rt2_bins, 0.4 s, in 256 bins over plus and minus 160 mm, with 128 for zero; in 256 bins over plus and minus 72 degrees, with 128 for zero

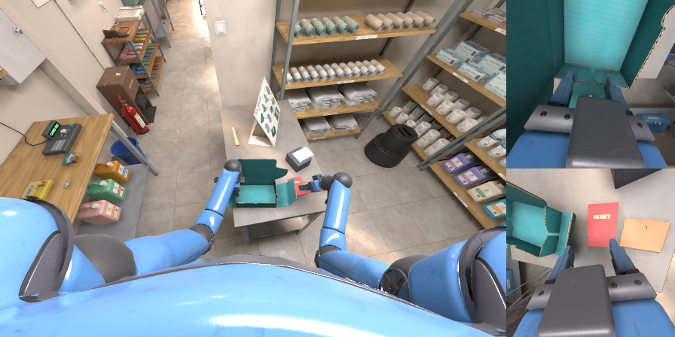R 524 -257 123, 32 38 -87, 47 -86 -21, 68. L 502 117 82, 1 0 -100, -100 -3 -1, 59. Base. Camera 98 3 929, 54 3 -84, 6 -100 0

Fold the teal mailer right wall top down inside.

0 133 122 124 157 136 85 70 128 128 128 128 128 128 94 128 128 128
